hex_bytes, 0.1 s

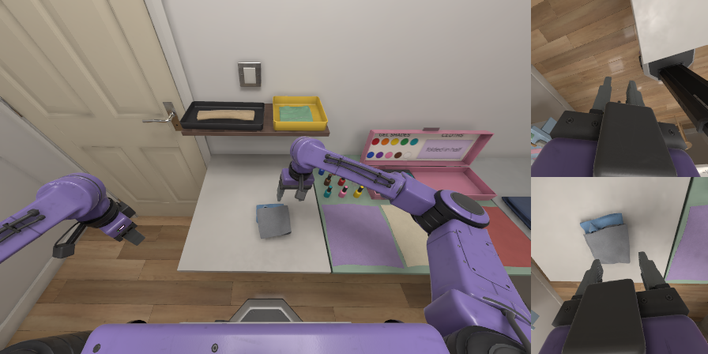R 86 526 353, -12 99 -1, 99 12 8, 66. L -380 500 198, -1 100 0, 87 0 -50, 30. Base. Head 0 50. Camera 683, 0 77 64, 100 0 0

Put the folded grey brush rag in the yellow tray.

7EB7F88AF8008008004B6800800800800800800AF8800800800800800
